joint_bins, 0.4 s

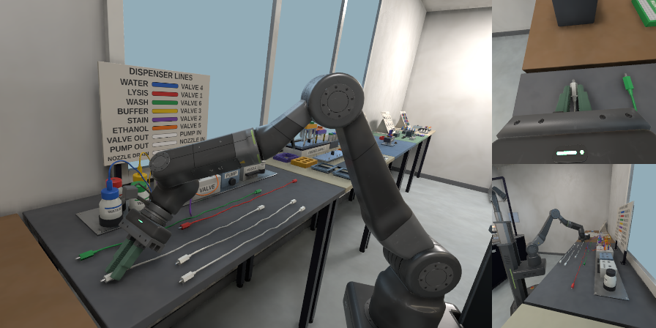R joints -12 45 65 47 49 103, 702 214 21, 31 62 -71, 89 -45 0, 14. Torso joints 331. Base. Camera 370 615 410, 19 -94 -28, -97 -22 9

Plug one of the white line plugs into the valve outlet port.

124 115 114 81 153 144 0 128 128 128 128
